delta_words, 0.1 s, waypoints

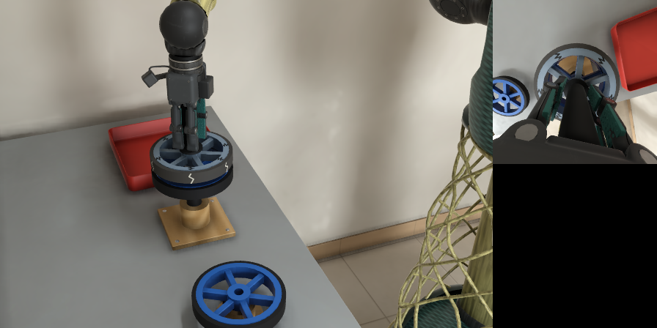R -116 637 1086, -1 100 0, 26 1 96, 40. Camera 868, 0 55 84, 100 0 0

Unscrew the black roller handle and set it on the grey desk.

R down 6 away 1 cw 9
